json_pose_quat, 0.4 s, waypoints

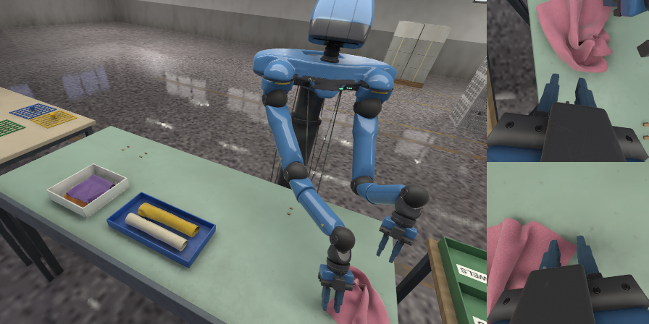R 780 -18 30, 52 -5 -85, -10 -100 0, 29. L 651 172 139, 39 -21 -90, -60 -80 -8, 29. Base. Camera 1141 -347 824, -81 1 -58, -4 100 8
{"right": {"position": [0.780, -0.018, 0.030], "rotation": [0.013, 0.961, -0.048, 0.274], "gripper": 0.029}, "left": {"position": [0.651, 0.172, 0.139], "rotation": [0.035, 0.921, -0.317, 0.222], "gripper": 0.029}, "base": [0.000, 0.000, 0.000]}

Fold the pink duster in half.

{"right": {"position": [0.781, -0.018, 0.018], "rotation": [0.011, 0.960, -0.048, 0.274]}}
